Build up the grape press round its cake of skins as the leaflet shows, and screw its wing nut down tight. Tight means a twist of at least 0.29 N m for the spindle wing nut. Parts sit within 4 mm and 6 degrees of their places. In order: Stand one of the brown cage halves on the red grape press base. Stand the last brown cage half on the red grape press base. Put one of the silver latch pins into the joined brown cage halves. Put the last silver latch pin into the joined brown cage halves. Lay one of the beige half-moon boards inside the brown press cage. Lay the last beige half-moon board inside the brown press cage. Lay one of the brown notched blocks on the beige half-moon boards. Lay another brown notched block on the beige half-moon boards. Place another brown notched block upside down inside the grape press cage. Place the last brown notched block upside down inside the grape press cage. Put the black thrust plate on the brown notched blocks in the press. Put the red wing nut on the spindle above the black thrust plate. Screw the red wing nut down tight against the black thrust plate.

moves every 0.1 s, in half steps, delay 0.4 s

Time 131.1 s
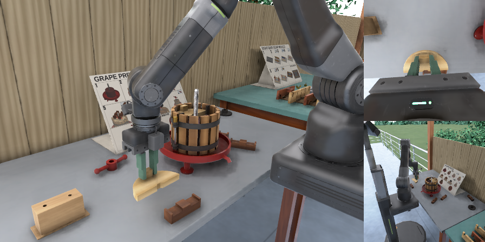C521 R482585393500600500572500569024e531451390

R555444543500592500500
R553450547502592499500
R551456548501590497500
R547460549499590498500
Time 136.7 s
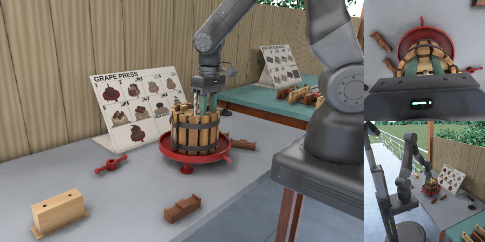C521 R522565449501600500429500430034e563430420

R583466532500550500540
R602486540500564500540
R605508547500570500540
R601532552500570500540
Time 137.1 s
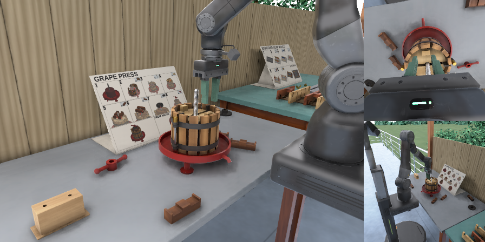C521 R524553450501600500425500434034e576425417

R589556554502566499540
R573576554502558499534
R553594551502548499500
R535606547501538497500
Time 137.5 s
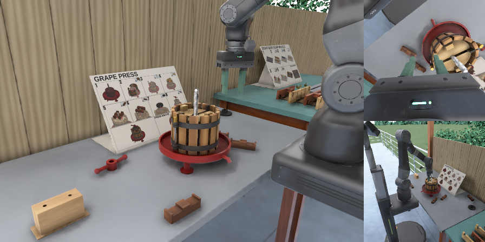C521 R545549459500600499404499473058e590423415

R518610542501526497500
R506610536502518499500
R496598527502510499500
R491582521502504499500
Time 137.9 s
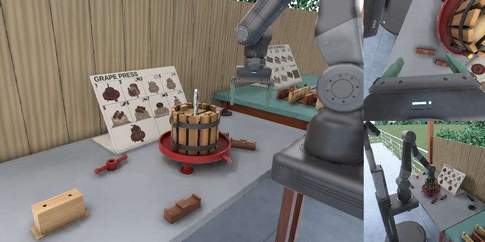C521 R561565470499600499401499517110e581426429

R490558515503502501500
R493538508
R497518504
R500506500
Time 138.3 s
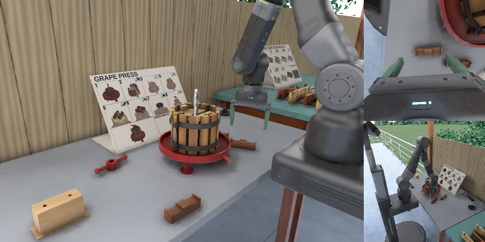C521 R563588478500600499405501532110e563440453

hold
hold
hold
hold
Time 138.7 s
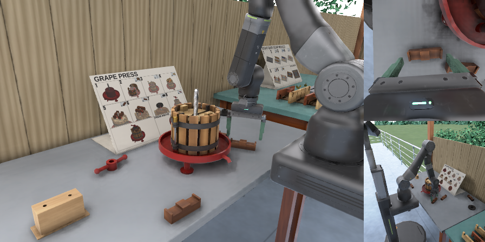C521 R561597480500600500406500533110e556448461

R499500498
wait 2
R501512497
R501524497500502500500
R502526499
R502520499
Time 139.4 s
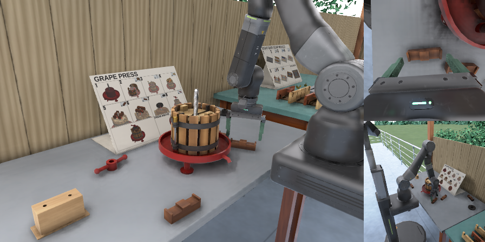C521 R561597480500600500406500533110e556448461

R501512497
hold
hold
R502498499500500500460
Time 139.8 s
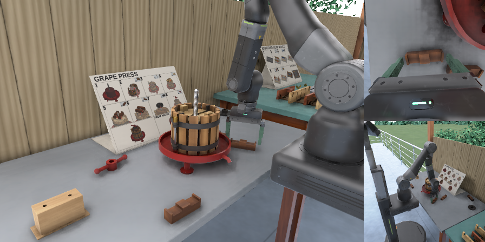C521 R561602480500600500406500534110e553452464

R502498499500500500460
R502498499500500500460
hold
R502500499500500500460
R500500500500500500490
R500496500500500500490
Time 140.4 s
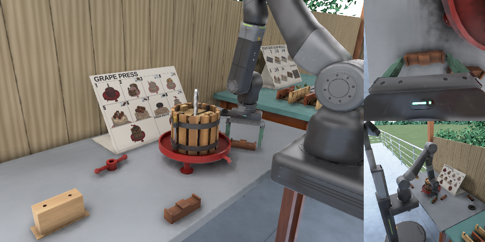C521 R561603480500600500406500534110e552453465

R501482497500500500490
R501468497
R501464497
R502470499
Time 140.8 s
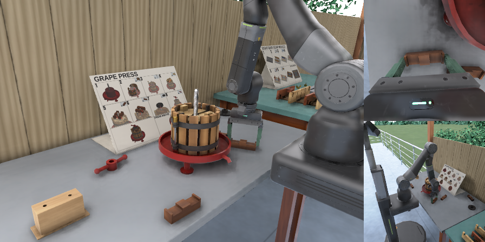C521 R561603480500600500406500534097e552453465

R502482499
hold
hold
hold
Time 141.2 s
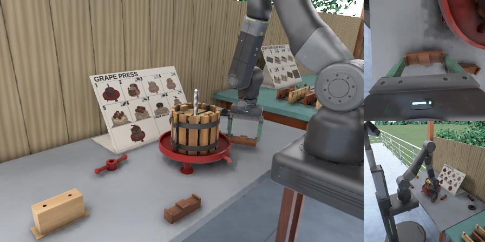C521 R561598480500600500406500534097e556448461

R500482500
R499460498
R496432497500502500500
R491412496500504500500
R483396493500506500500
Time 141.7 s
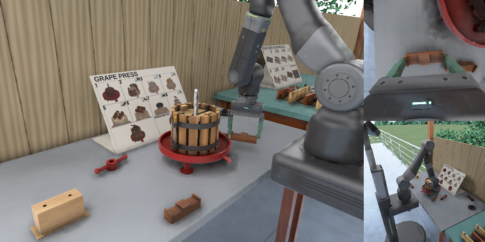C521 R561595480500600500406500534097e557447460

R475390491500510500500
R462392489500514500500
R449398486500518500500
R433408482500522500500
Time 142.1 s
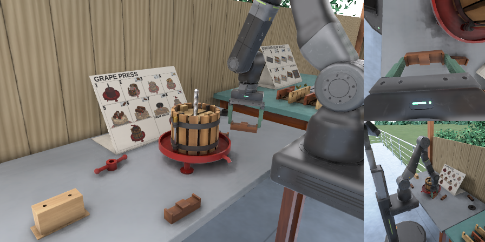C521 R559582480500600500406500535097e566436448

R421420477498526501500
R411442471498530501500
R408466468498530501500
R414498467500526500500
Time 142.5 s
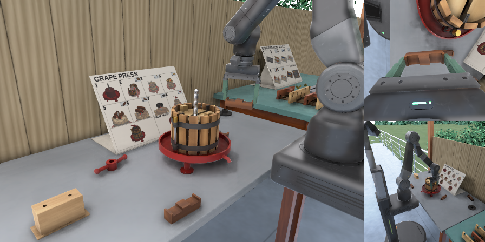C521 R551559478500600500410500545097e580426429

R426524468500520500500
R444542471499514503500
R463548477
R479540482
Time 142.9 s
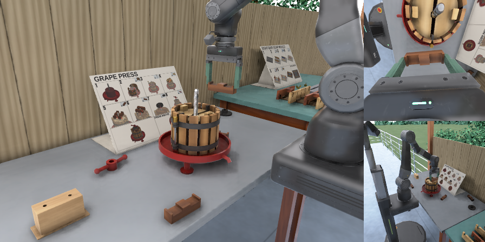C521 R533545472500600500422500563097e581425422

R488526486
R495512491
hold
hold
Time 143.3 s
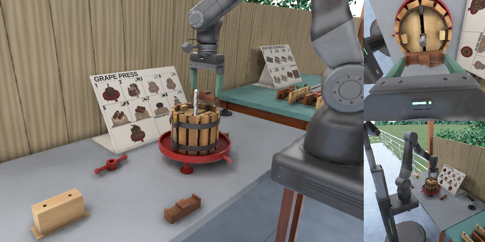C521 R520553466500600500429500571097e570428424

hold
hold
hold
R500502500
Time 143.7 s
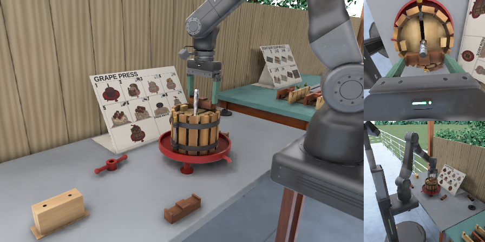C521 R518556464500600500429500571097e566429424

R500506500
R501508497
R501508497
R502508499
R502508499
R502510499
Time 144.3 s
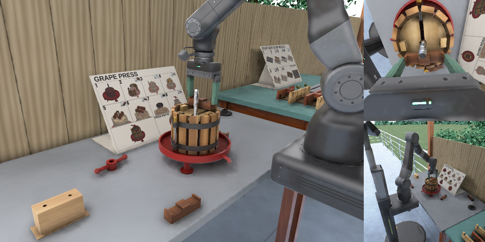C521 R518558464500600500429500571097e566430425

R501510497
R501508497
R502508499
R500508500
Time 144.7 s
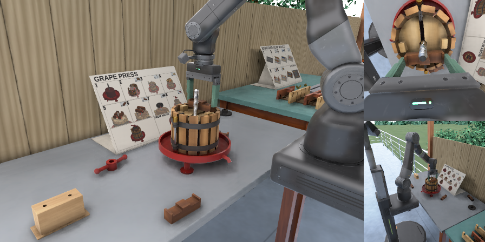C521 R518560464500600500429500571097e564430425

R500506500
hold
R502500499
hold
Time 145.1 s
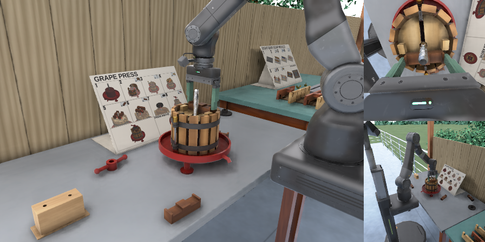C521 R518562463500600500429500571097e563431426

hold
R502498499500502500514
R502498499500502500509
hold
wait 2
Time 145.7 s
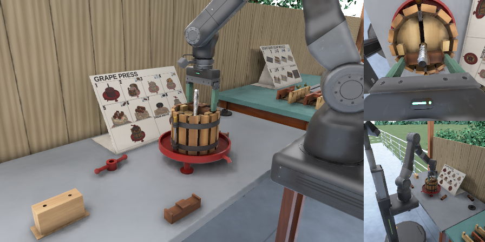C521 R517563463500600500429500571097e562432426

hold
R502490499
R502474499
R503456501500498500500
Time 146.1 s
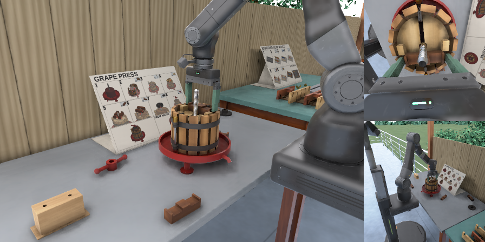C521 R517563463500600500430500571106e562432426

R506444506
R513452520500496500500
R523476542500492500500
R534504566500486500504
R541532585500482500500
